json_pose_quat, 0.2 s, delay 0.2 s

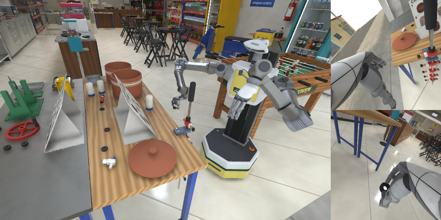R 403 -464 652, 18 -3 -98, -19 -98 0, 14, tips 16 30 122, 18 74 123, 7 47 75, -11 45 66. L 657 150 1027, 0 0 -100, -100 0 0, 104, tips 9 10 133, 25 -112 135, 7 -113 135, -11 -113 131. Base. Camera 1432 375 1481, -61 -57 -54, -70 71 4
{"right": {"position": [0.403, -0.464, 0.652], "rotation": [0.008, 0.991, -0.094, 0.091], "gripper": 0.014, "thumb": [0.016, 0.030, 0.122], "index": [0.018, 0.074, 0.123], "middle": [0.007, 0.047, 0.075], "ring": [-0.011, 0.045, 0.066]}, "left": {"position": [0.657, 0.150, 1.027], "rotation": [0.000, -0.707, 0.707, 0.002], "gripper": 0.104, "thumb": [0.009, 0.010, 0.133], "index": [0.025, -0.112, 0.135], "middle": [0.007, -0.113, 0.135], "ring": [-0.011, -0.113, 0.131]}, "base": [0.000, 0.000, 0.000]}

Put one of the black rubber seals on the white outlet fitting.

{"right": {"position": [0.406, -0.474, 0.725], "rotation": [-0.019, 0.981, -0.138, 0.134], "gripper": 0.000, "thumb": [0.016, 0.033, 0.121], "index": [0.018, 0.072, 0.123], "middle": [0.007, 0.047, 0.074]}, "left": {"rotation": [-0.001, -0.707, 0.707, 0.001]}}
